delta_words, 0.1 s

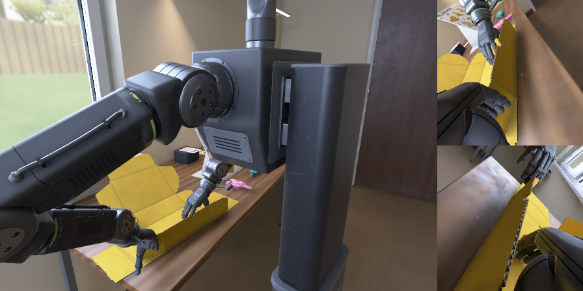R -84 539 831, -6 100 4, -72 -2 -69, 80, tips 12 -8 103, 18 85 105, 2 85 105, -11 86 102, -23 84 88. L -205 498 576, -1 100 2, -26 2 -97, 80, tips 13 7 104, 18 -86 105, 3 -86 105, -10 -85 103, -30 -80 90. Base. Camera 552, 0 29 96, 100 1 0

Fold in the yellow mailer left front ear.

R down 9 tipright 1 close 1t502505501i500501500m502507501r500500500l500501500 L left 4 down 4 away 54 tipnear 1 cw 1 tipright 1 close 1t500500500i500500500m500500500r499499499l506494497 B500500500
